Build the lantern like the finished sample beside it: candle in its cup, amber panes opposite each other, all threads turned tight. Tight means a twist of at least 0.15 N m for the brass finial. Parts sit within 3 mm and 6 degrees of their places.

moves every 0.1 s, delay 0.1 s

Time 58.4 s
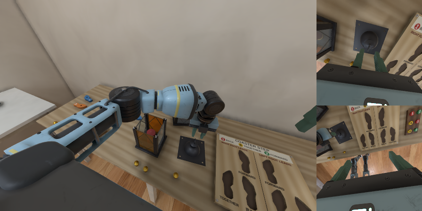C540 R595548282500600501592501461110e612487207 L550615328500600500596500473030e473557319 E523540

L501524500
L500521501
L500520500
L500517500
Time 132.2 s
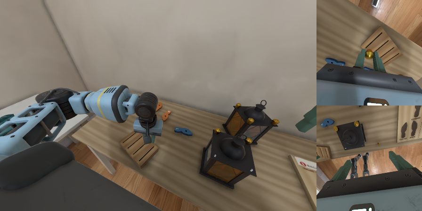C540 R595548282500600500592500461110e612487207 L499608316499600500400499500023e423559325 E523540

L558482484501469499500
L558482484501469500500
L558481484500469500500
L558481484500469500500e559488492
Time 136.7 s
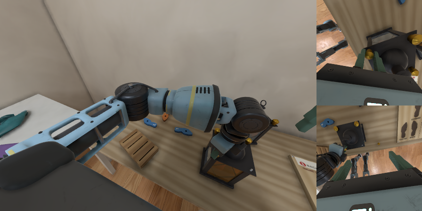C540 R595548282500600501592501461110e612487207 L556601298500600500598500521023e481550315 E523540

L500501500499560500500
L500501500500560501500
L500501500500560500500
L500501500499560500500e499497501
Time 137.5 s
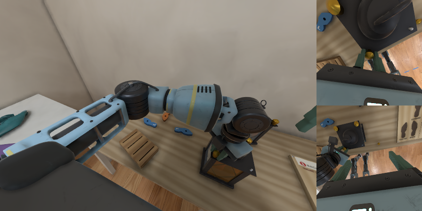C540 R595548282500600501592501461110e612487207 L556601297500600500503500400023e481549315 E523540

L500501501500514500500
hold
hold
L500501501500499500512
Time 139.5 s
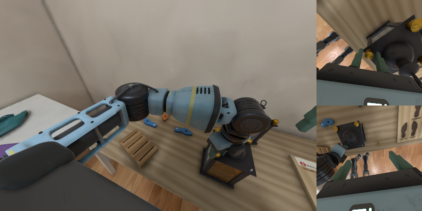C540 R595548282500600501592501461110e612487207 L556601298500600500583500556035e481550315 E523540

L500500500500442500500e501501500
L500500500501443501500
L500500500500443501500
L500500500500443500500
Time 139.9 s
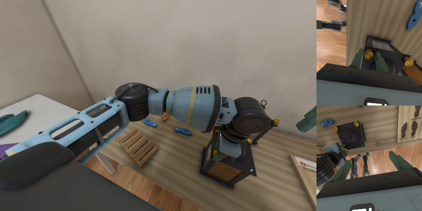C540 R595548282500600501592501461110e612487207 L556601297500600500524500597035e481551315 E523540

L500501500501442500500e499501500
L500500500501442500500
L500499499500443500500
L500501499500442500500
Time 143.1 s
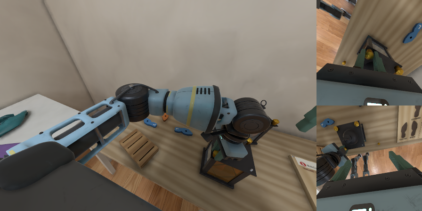C540 R595548282500600501592501461110e613487207 L556601297500600501530499595023e481551315 E523540

L501500500499558500500e500497500
L501500500499557500500
L501500500499557500500
L500500500499558501500e501498500
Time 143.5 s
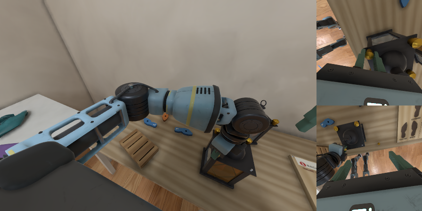C540 R595548282500600501592501461110e613487207 L556602298500600501592499540023e481550315 E523540

L500500500499558501500
L500500500500558501500
L500500500500557500500e500497500
L500500500500557500500
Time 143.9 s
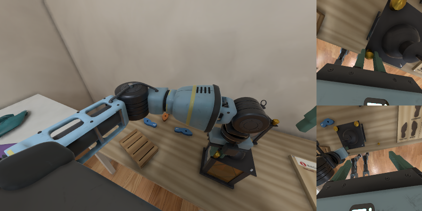C540 R595548282500600501592501461110e612487207 L556601297500600500590500457023e481549315 E523540

L500500500500558501500
L500500500500558501500
L500500500500557500500e500497500
L500500500500550500500
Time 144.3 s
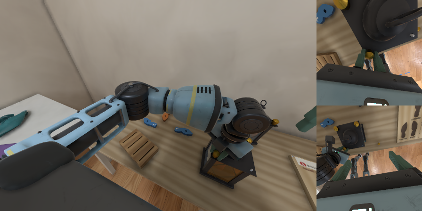C540 R595548282500600501592501461110e612487207 L556602297500600500517500401023e481549315 E523540

L500500500500530500500
hold
hold
L500500500500500500512
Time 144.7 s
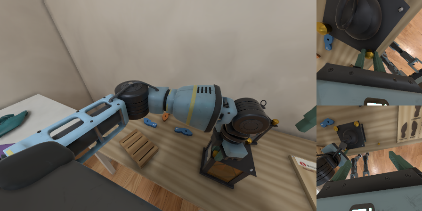C540 R595548282500600501592501461110e612487207 L556602297500600501491501400023e481549315 E523540

hold
hold
hold
L500500500500499500500
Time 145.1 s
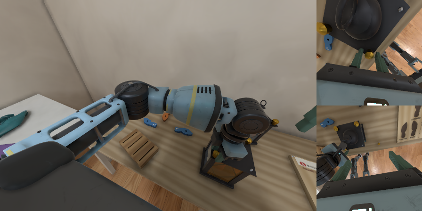C540 R595548282500600501592501461110e612487207 L556602297500600501491501400035e481549315 E523540

L500500500500483500500
L500500500500460500500
L500500500500446500500e500499500
L500500500500443500500
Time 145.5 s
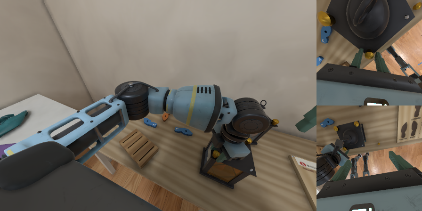C540 R595548282500600501592501461110e612487207 L556602297500600500539500408035e481549315 E523540

L500500500500443500500
L500501500500443500500e500501500
L500500500500443500500
L500500500501443500500
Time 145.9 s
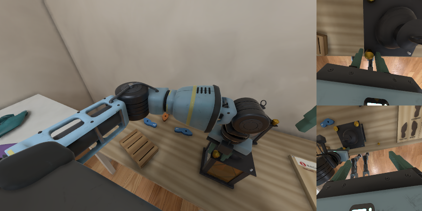C540 R595548282500600501592501461110e612487207 L556602297500600500591500458035e481549315 E523540

L500500500501442500500
L500500500500442500500e500500500
L500500500500443500500
L500500500500443500500
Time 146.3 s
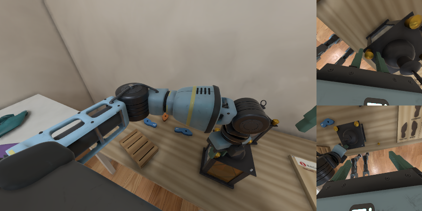C540 R595548282500600501592501461110e612487207 L556602298500600500586500550035e481550315 E523540

L500500500500442500500e500502500
L500500500500442500500
L500500500500443500500
L500500500500443500500e500501500
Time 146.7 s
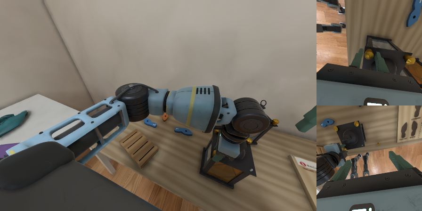C540 R595548282500600501592501461110e612487207 L556602298500600500529500596035e481552315 E523540

L500500500500443500500
L500500500500443500500
L500501500500443500500
L500500500501441500500e500500500
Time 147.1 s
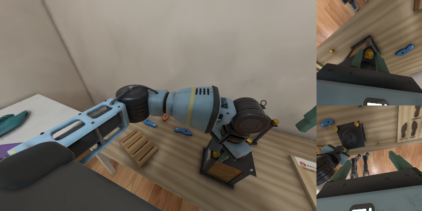C540 R595548282500600501592501461110e612487207 L556602298500600500439500579035e481553315 E523540

L500500500501440501500
L500500499500440500500
L500500500500440500500
L499500500500440500500e500502500
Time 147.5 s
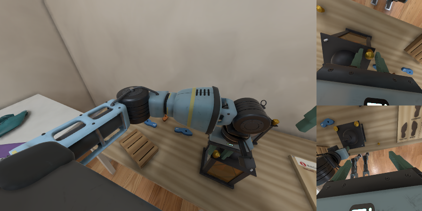C540 R595548282500600501592501461110e612487207 L556602297500600500401500514035e481554315 E523540

L500500500500440500500
L500500500501439500500
L500500500501441500500
L500500500501460500500e500501500
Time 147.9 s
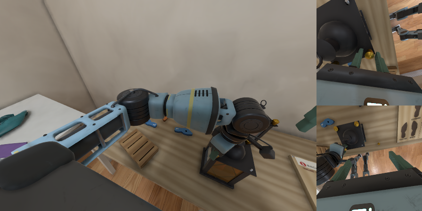C540 R595548282500600501592501461110e612487207 L556602298500600500435500424035e481556314 E523540

L500500500500483500464
hold
L500500500
hold
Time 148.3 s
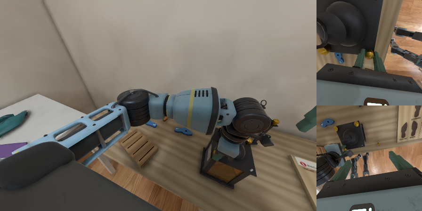C540 R595548282500600501592501461110e612487207 L556601297500600500447500415024e481555314 E523540

L500500500500502500500
L500500500500521500500
L500500500500544500500
L500500500499557500500
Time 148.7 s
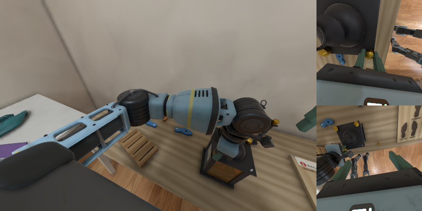C540 R595548282500600501592501461110e612487207 L556601297500600500430500428023e481555314 E523540

L500500500499559500500e499494501
L500500500499560500500
L500500500499560500500
L500500500499560500500
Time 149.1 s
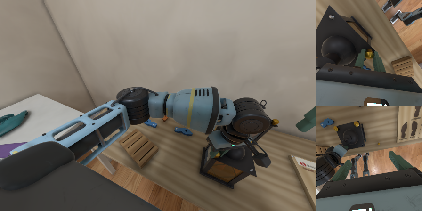C540 R595548282500600501592501461110e612487207 L556602297500600500402500519023e481554315 E523540

L500500500499561500500e499494501
L500500500499560500500
L500500500500558500500
L500500500500557500500
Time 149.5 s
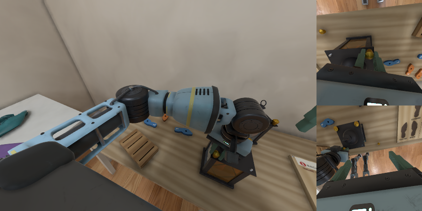C540 R595548282500600501592501461110e612487207 L556602298500600500443500582023e481552315 E523540

L500500500500558500500e501496500
L500500500500558500500
L500500500499557500500
L500500500499557501500
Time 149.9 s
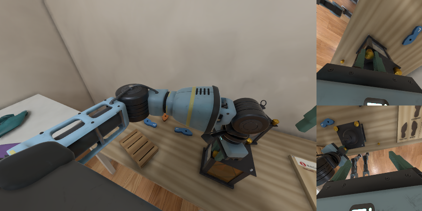C540 R595548282500600501592501461110e612487207 L556602298500600500525499597023e481551315 E523540

L500500500500558501500e501496500
L500500500499558500500
L500500500499557500500
L500500500500557500500e501497500
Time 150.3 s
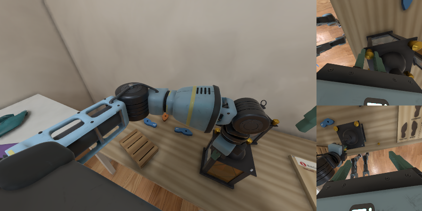C540 R595548282500600501592501461110e612487207 L556602297500600500593500536023e481550315 E523540

L500500500500557500500
L500500500500558501500
L500500500500558501500e501497499
L500500500499557500500
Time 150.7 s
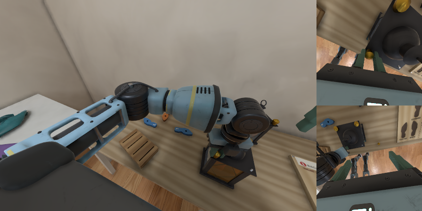C540 R595548282500600501592501461110e612487207 L556602297500600500588500453023e481549315 E523540

L500500500499557501500
L500500500500558501500e500498500
L500500500500558500500
L500500500500555500500
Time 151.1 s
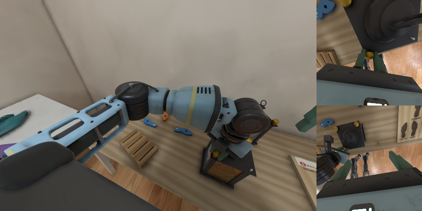C540 R595548282500600500592501461110e612487207 L556602297500600500523500403023e481549315 E523540

L500500500500536500500
L500500500500514500512
hold
hold
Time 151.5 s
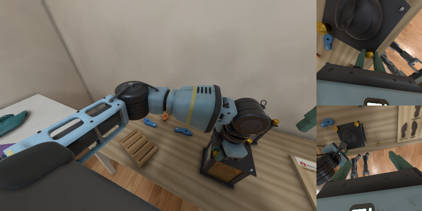C540 R595548282500600501592501461110e612487207 L556602297500600500491500400035e481549315 E523540

hold
L500500500500497500500
L500500500500478500500e500497500
L500500500500456500500
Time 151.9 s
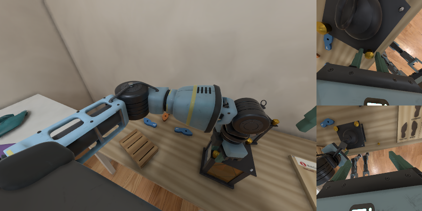C540 R595548282500600501592501461110e612487207 L556602297500600500496500400035e481549315 E523540

L500500500500445500500
L500501500500442500500e500501500
L500500501501442500500
L500499501501442500500
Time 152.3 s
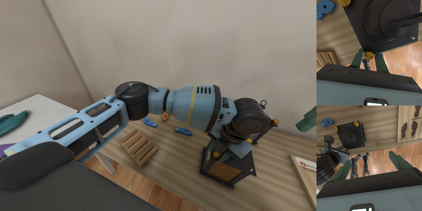C540 R595548282500600501592501461110e612487207 L556602297500600500570500428035e481549315 E523540

L500500499500442500500
L500500499500442500500e500500500
L500500500500442500500
L500500500501442500500
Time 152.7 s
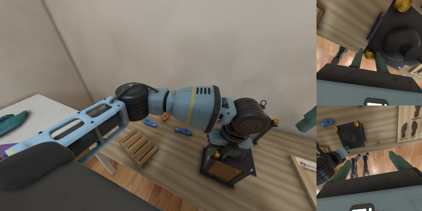C540 R595548282500600501592501461110e612487207 L556602297500600500600500506035e481550315 E523540

L500501500501442500500e500501500
L500500500500445500500
L500500500500464500500
L500500500500486500464
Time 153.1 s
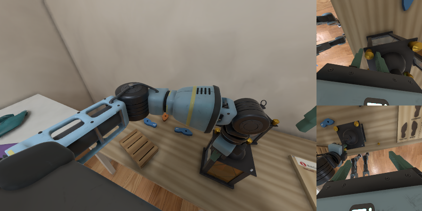C540 R595548282500600501592501461110e612487207 L556602297500600500562500578035e481551315 E523540

hold
L500500500500500500500
hold
hold
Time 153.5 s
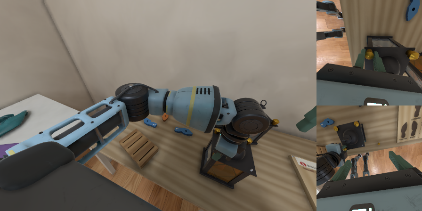C540 R595548282500600501592501461110e612487207 L556602297500600500560500580023e481551315 E523540

hold
L500500500500524500500
L500500500500548500500
L500500500500557500500e500496500
L500500500499557500500
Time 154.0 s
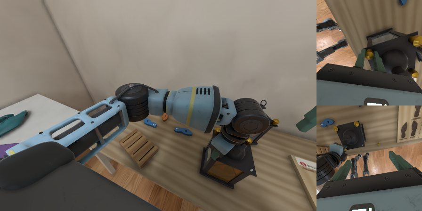C540 R595548282500600501592501461110e612487207 L556602297500600500597500526023e481550315 E523540

L500500500499558500500
L500500500500558500500
L500500500500558500500e501496500
L500500500500558501500
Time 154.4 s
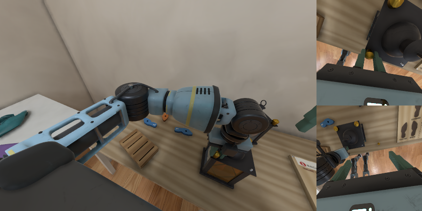C540 R595548282500600501592501461110e612487207 L556602297500600500588500453023e481550315 E523540

L500500500500558501500
L500500500500558500500
L500500500499560500500e500497500
L500500500499556500500
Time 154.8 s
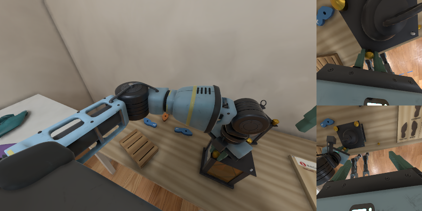C540 R595548282500600501592501461110e612487207 L556602297500600500512500401024e481549315 E523540

L500500500500535500500
L500500500500514500500
hold
hold
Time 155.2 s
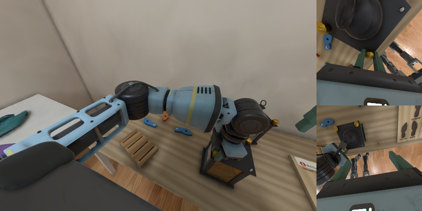C540 R595548282500600501592501461110e612487207 L556602297500600500492500400023e481549315 E523540

R502510497500492500460e512513499 L500500500500501500514
R504522494500483500460e520522498 L500497500
R507536489500472500460e523527495 L497485502
R508545486500462500460 L491473504500498500500
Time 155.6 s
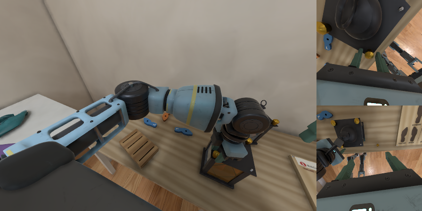C540 R597559279500600501600500492070e619494206 L555598298500600500491500400037e480547315 E523540

R508553484500457500461 L472474512500489500500
R508556483500455500500 L454481520500479500500e455489521
R508556483500455500500 L444486525500473500500e445490522
R509556483500454500500 L443486525500471500500e443492518
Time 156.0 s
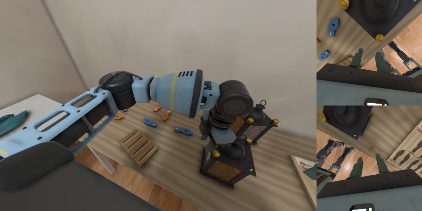C540 R601583272500600500583500555038e628508203 L536590306501600501522501403037e464542323 E523540

R510557482500454500500 L443487524499470501500e443495513
R510555483500454500500 L443486525499470501500e443493508
R509556483500454500500 L443486525500470501500
R509556483500455500500 L442487525500470501500
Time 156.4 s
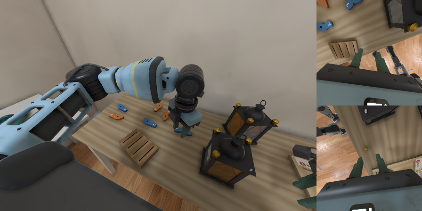C540 R604605265499600500537500593038e634522200 L514585316500600500558500418037e439540327 E523540

R509555483500459500500 L443486524500470500500
R509553485500465500500 L443486525500470500500
R506544490500479499500e503518506 L443486525500470501500e446494487
R503532495e502513508 L444487525499470501500e449493484
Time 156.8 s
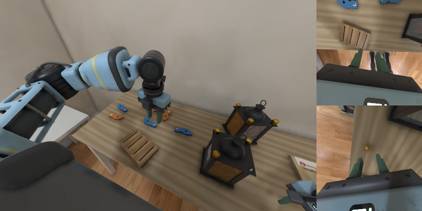C540 R608629259500600500488500599038e636531201 L487578328500600501590500457037e414539323 E523540

R501517498500499500500 L443487524500471501500e452496481
R500505500 L444487523500471501500e455498479
L452488521500475500500
R500501499 L461492517500480500500
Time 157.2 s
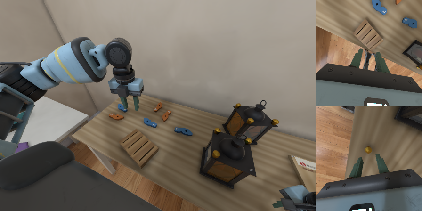C540 R608632259500600500488500599038e636532203 L467573336500600500600500491037e395538315 E523540

L474493512500486501500
L486496507500492501500
L495499503
hold
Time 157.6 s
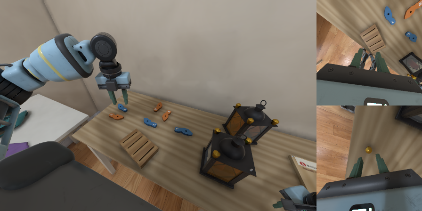C540 R608632259500600500488500599038e636532203 L459571340500600500600500506037e390538312 E523540

hold
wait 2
R498510500
R496521499
R495525499
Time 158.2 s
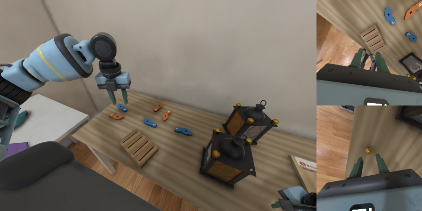C540 R607636259500600500488500599038e636533206 L459571340500600500600500505037e390538312 E523540

R497524500
R498523500
R499521500
R500512500
